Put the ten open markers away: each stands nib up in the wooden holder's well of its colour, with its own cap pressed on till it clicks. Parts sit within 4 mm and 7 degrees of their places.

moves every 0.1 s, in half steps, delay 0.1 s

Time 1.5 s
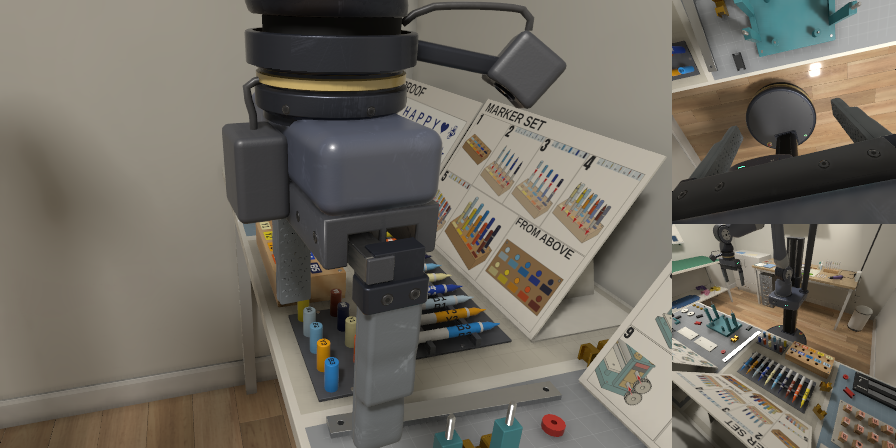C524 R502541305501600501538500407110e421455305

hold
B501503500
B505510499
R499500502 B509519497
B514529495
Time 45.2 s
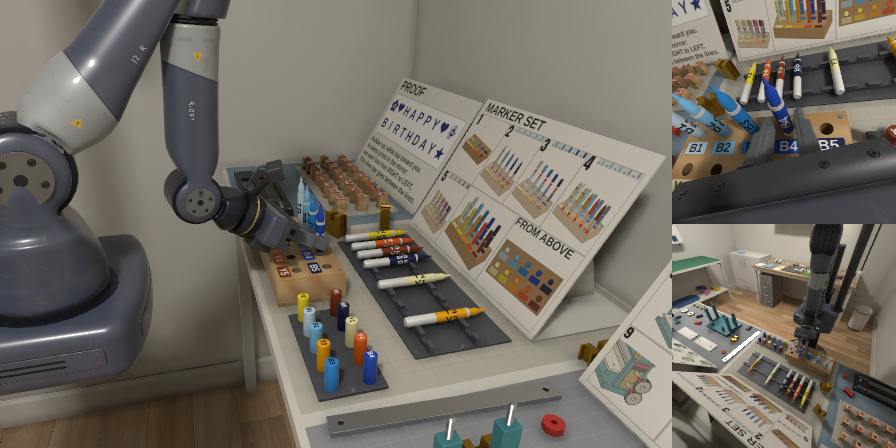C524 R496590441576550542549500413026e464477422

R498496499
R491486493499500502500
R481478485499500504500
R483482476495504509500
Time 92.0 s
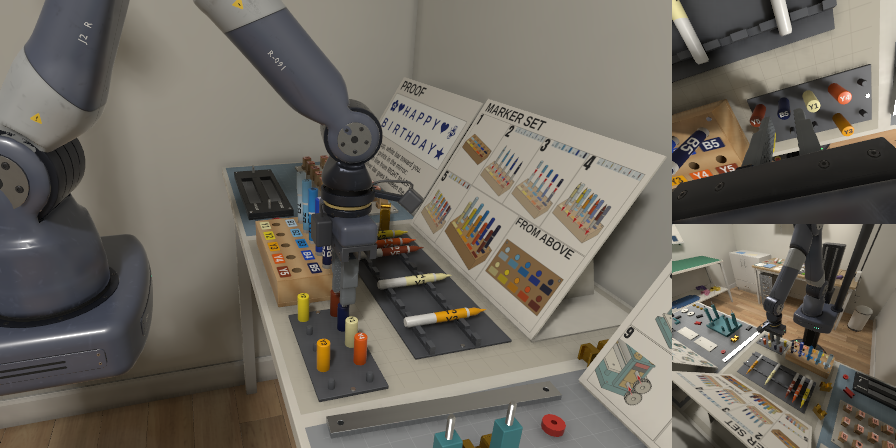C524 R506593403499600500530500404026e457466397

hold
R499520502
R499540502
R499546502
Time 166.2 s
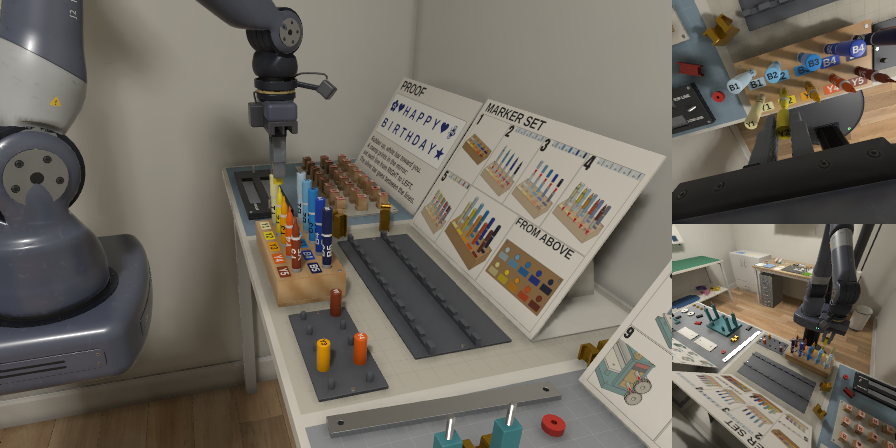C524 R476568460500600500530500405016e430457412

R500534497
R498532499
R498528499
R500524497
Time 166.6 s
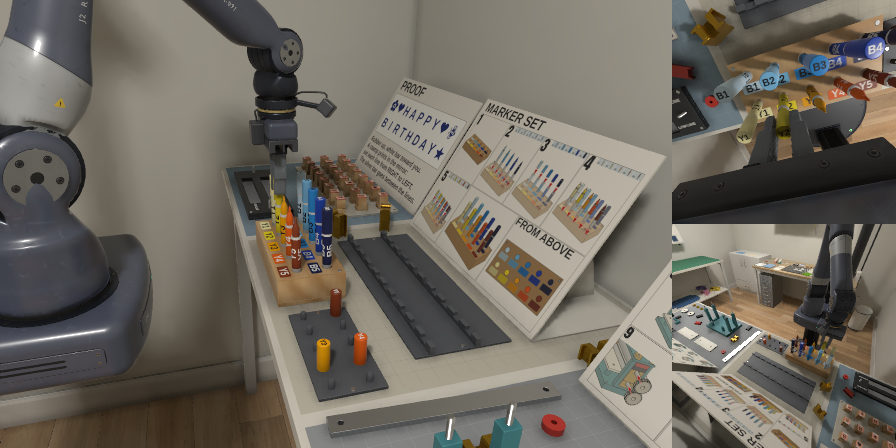C524 R476575459500600500530500405016e433459415

R501518498
R498514499
hold
hold
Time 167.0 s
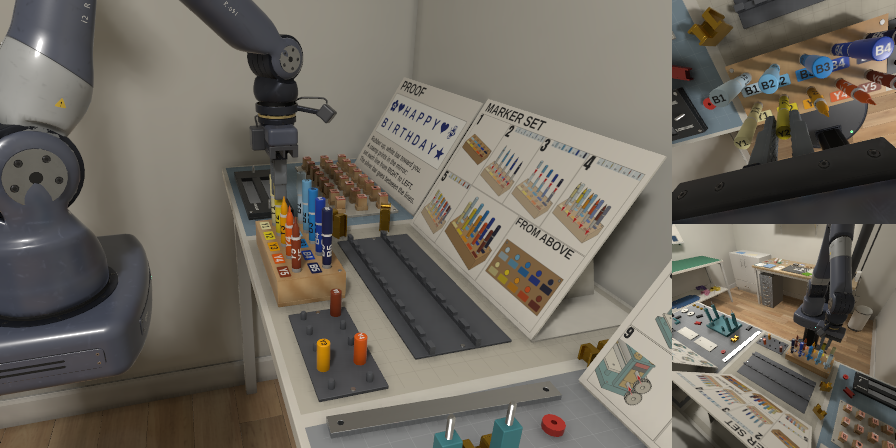C524 R477577459500600500530500405016e434459417

R500506497
R500500497500500500510
hold
hold
hold
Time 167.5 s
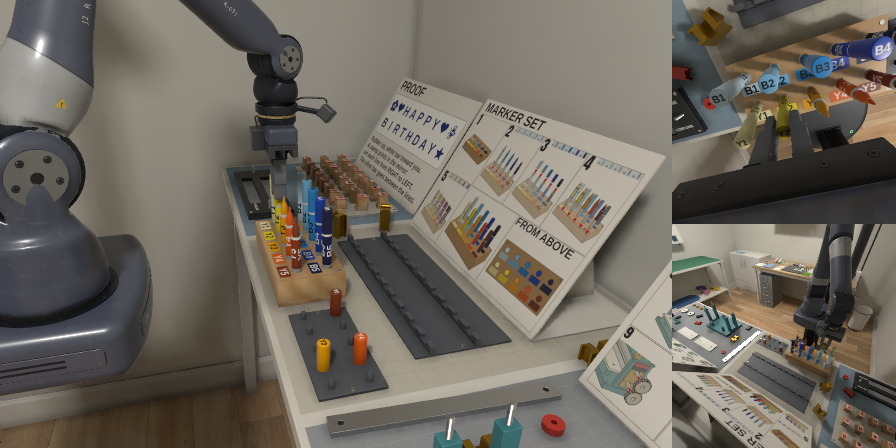C524 R477577459500600500530500405016e434459416

hold
hold
R498494499
R498476499
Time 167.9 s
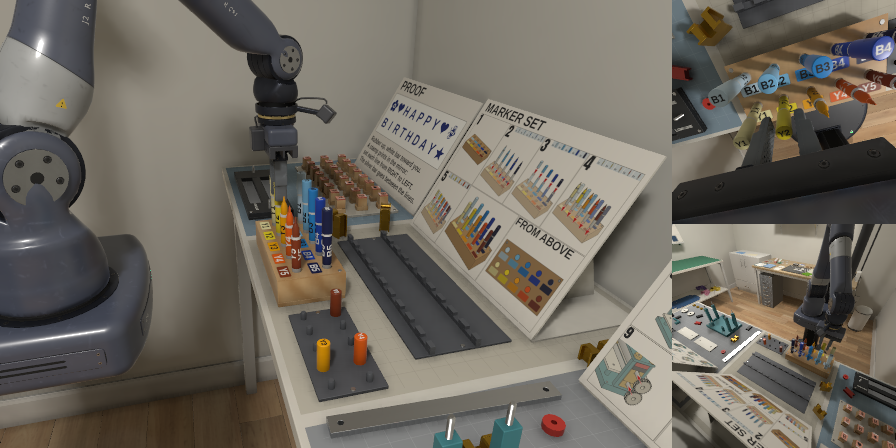C524 R477577459500600500530500405026e434459416

R501456496
R502444484
R507446469
R515458440
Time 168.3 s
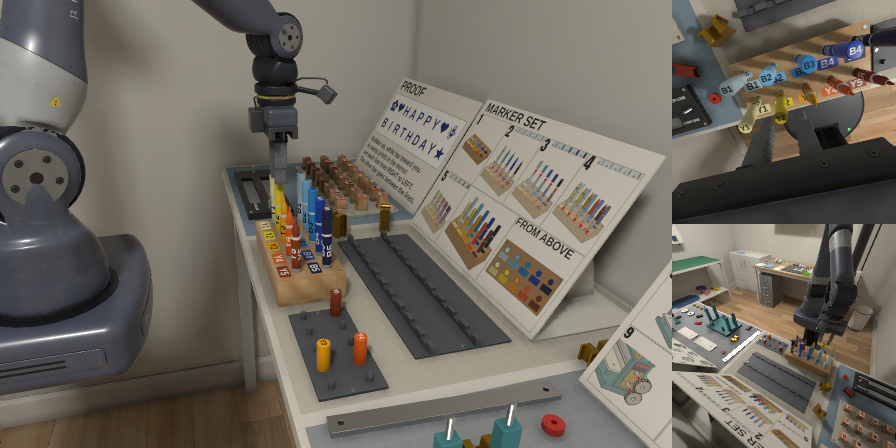C524 R477568457500600500530500405026e430457412

R523472413
R530484398
R533494398
R531504397500502500500
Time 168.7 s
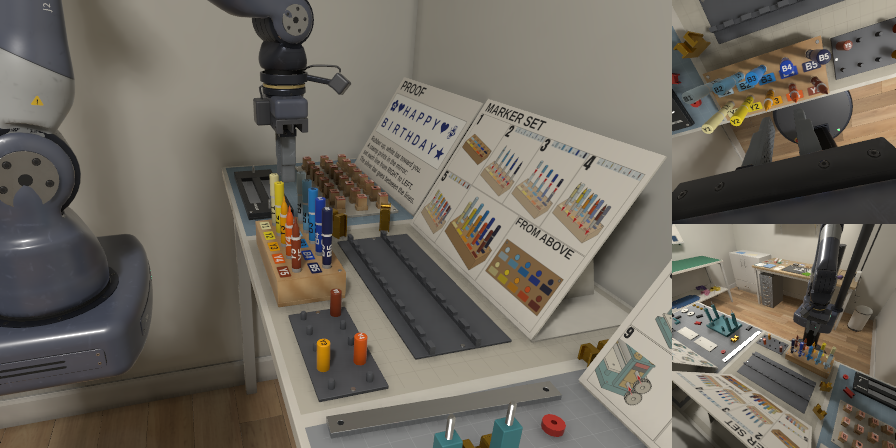C524 R483562439500600500530500405026e425454402

R531512397
R530522398
R529534403
R525548408
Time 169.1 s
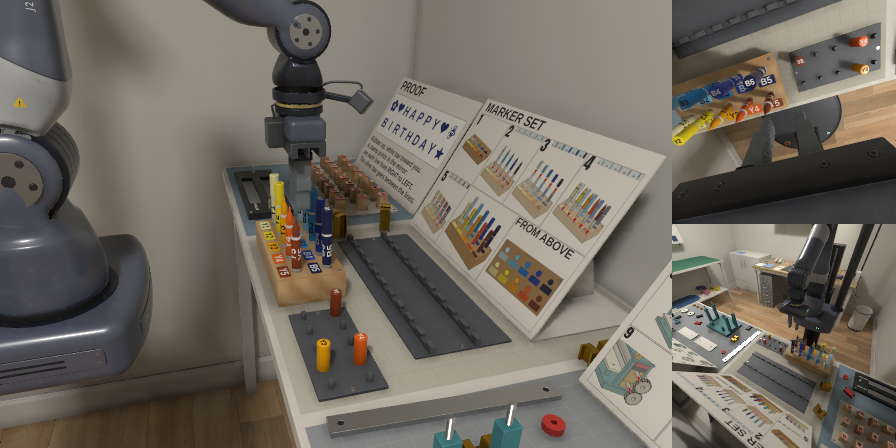C524 R490566417500600501529501404026e426454397

R523558413
R521566417
R519570418
R519570418499498502500
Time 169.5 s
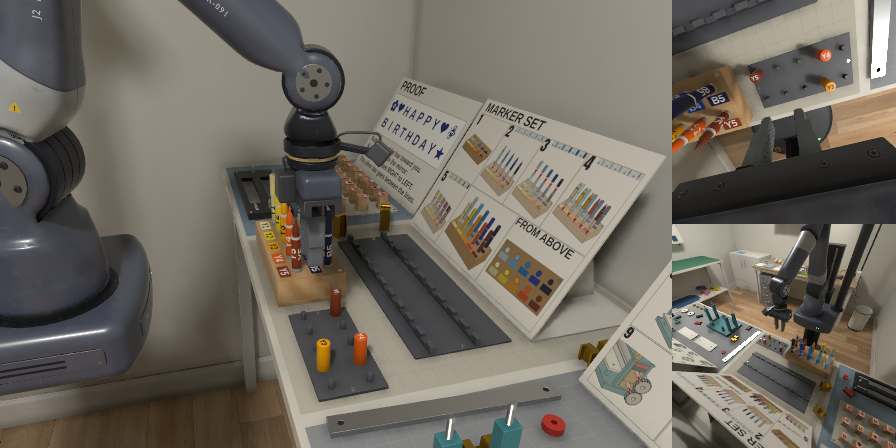C524 R495578398500600501529501404026e437457394

R517566421
R514554434498500499500
R509538453
R505518478
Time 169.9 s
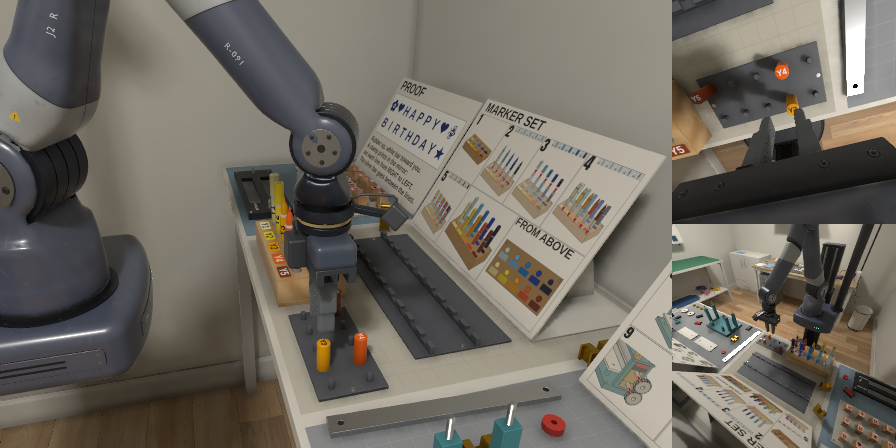C524 R499591383500600500529500404026e451462388

R501506493
hold
hold
R500520500
R500538500
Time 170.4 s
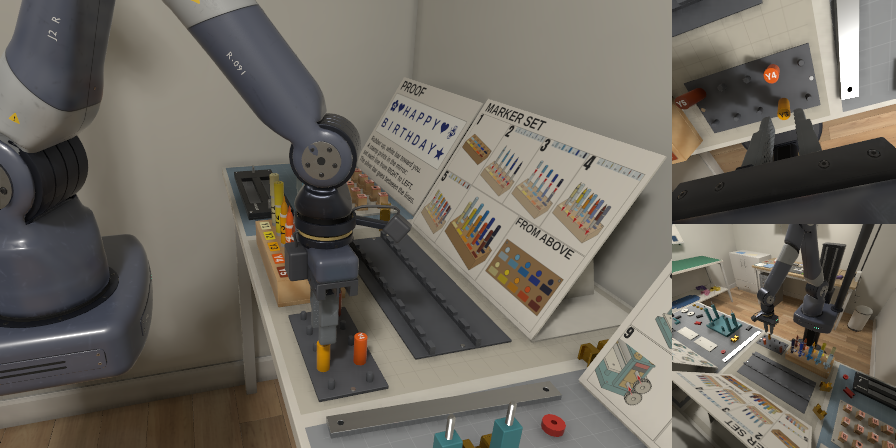C524 R499593381500600500529500404026e453464386

R500546500
R500542500
R498524499
R498508499
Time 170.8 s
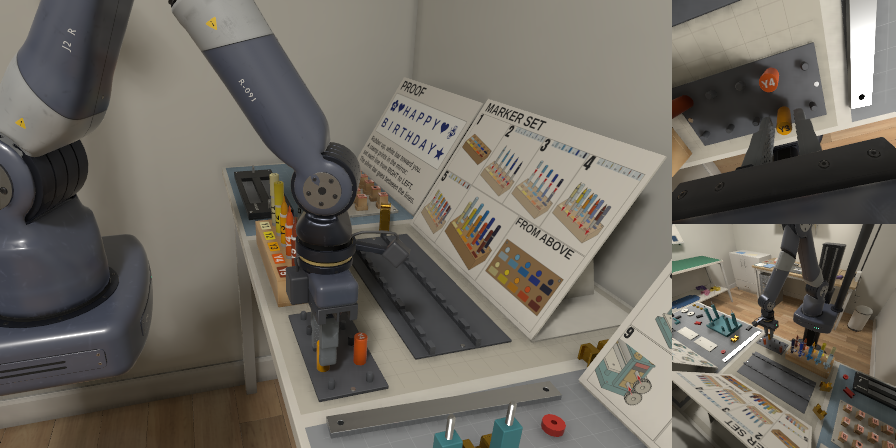C524 R500602381500600500529500404026e460468385

hold
R500498500500500500474
hold
hold
